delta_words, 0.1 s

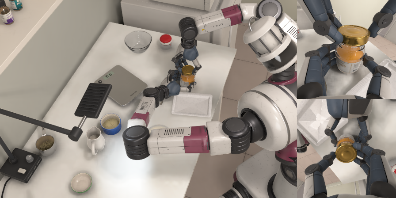R 92 1267 1199, 1 100 0, -76 1 65, 52, tips 0 -36 144, 23 25 146, 0 34 146, -23 26 147. L 82 1337 1198, 68 28 68, 71 0 -70, 61, tips 0 47 145, 23 -31 147, 0 -31 147, -23 -32 147. Camera 1379, -5 77 63, 100 7 0

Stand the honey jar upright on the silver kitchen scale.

R down 1 ccw 8 close 15t500534488i500481494m500480496r500479494 L right 0 close 15t500461491i500521494m500521494r500521494
